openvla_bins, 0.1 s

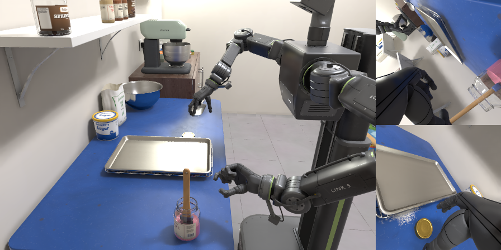R 60 -58 1248, -3 91 42, -90 16 -40, 80, tips 13 -7 104, 20 84 106, 5 86 105, -8 34 55, -18 33 49. L 73 158 735, -98 11 -16, 19 42 -89, 25, tips 13 -13 91, 13 -66 92, 5 -37 62, -8 -33 55, -18 -33 50. Camera 599, 0 -91 -42

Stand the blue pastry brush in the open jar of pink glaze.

128 128 128 128 128 128 251 128 128 128 128 128 128 128 128 128 128 128 128 128 128 128 133 125 128 128 128 128 79 128 128 128 128 128 128 128 128 128 128 128 128 128 128 128
